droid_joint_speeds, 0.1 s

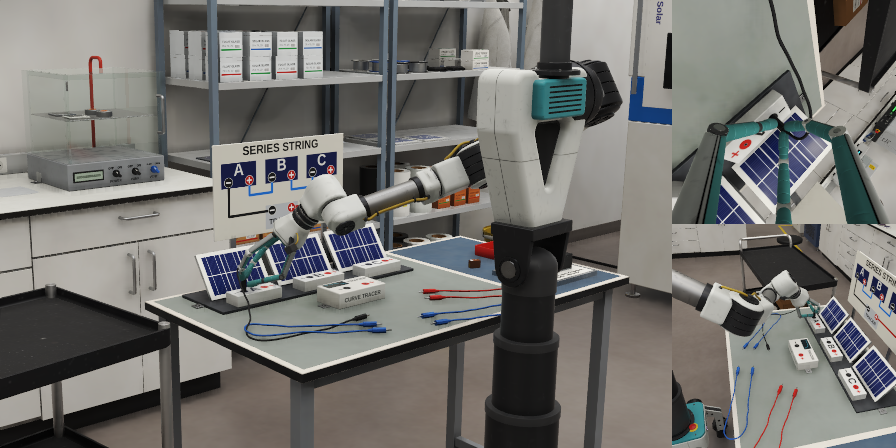R joints 61 20 -92 83 25 -46 64, 742 69 72, 62 31 -72, 68 26 69, 10, tips 0 -18 200, 7 3 199, -8 4 199. Torso joints 467. Base. Camera -960 1460 687, 69 -69 -22, -70 -71 1

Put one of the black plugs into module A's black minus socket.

[0.00, 0.00, 0.00, -0.01, 0.00, 0.00, 0.00, 0.86, 0.000, 0.000, 0.000, 0.020, 0.010, 0.000, -0.010, 0.009, 0.001, 0.000, 0.000, 0.000, 0.00]
